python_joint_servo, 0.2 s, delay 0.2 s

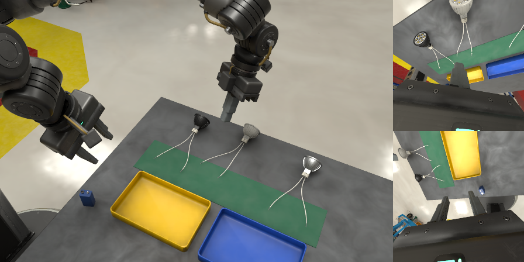R joints 119 -4 -104 101 -50 13 -156, 450 123 203, 9 34 -94, -1 -94 -34, 46. L joints 109 33 -135 56 -66 53 -12, 613 391 128, -11 -35 -93, 81 -57 12, 0. Torso joints 719. Camera 837 -205 751, -31 61 -73, 89 46 1
right.servo_j([2.074, -0.067, -1.822, 1.757, -0.876, 0.235, -2.731])
right.gripper.move(0.046)
left.servo_j([1.899, 0.578, -2.350, 0.977, -1.158, 0.932, -0.204])
left.gripper.move(0.000)
torso.move(0.719)

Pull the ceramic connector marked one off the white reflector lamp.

right.servo_j([2.073, -0.067, -1.822, 1.757, -0.875, 0.234, -2.732])
left.servo_j([1.877, 0.590, -2.358, 0.924, -1.144, 0.947, -0.199])
left.gripper.move(0.040)
